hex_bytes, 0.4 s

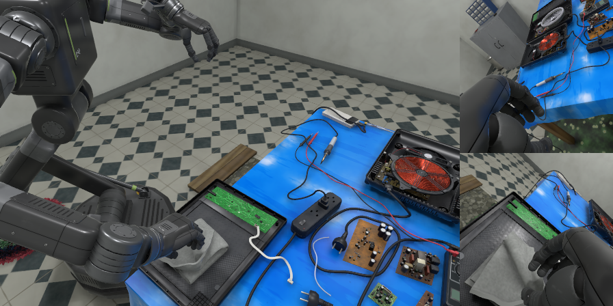R -114 578 380, 10 98 14, 55 -18 82, 22, tips 15 29 124, 21 66 125, 4 66 125, -13 64 121, -28 67 110. L -85 342 887, 17 98 -5, -96 17 24, 28, tips 15 -25 124, 21 -68 125, 4 -68 125, -12 -69 122, -28 -71 109. Camera 667, 0 63 78, 100 0 0

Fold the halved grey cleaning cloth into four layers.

8119BC7849167D48E5BF18008008008008008008008008008008008008008008007F77FA804800800800B47800800800800800800800800800800800800800800800
